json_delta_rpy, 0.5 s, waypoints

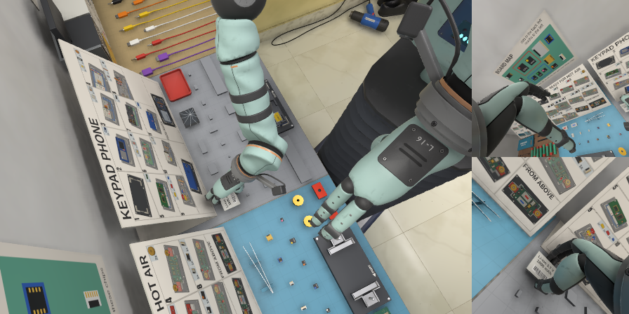R 509 -203 17, 0 0 -100, 94 -35 -1, 39, tips 12 14 104, 18 65 105, 4 65 105. L 471 -28 463, 0 0 -100, -100 0 0, 81, tips 13 10 103, 18 -89 104, 3 -90 105. Base. Camera 614 -52 799, -23 -25 -94, -71 70 -1

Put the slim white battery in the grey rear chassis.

{"right": {"position": {"x": -29.9, "y": -9.5, "z": 31.7}, "grip": 0.30, "thumb": {"thumb_x": 0.4, "thumb_y": 11.5, "thumb_z": -1.8}, "index": {"index_x": -0.3, "index_y": -8.0, "index_z": -1.2}, "middle": {"middle_x": 0.0, "middle_y": -4.8, "middle_z": -0.9}}, "left": {"position": {"x": 0.0, "y": 0.1, "z": 0.0}}}
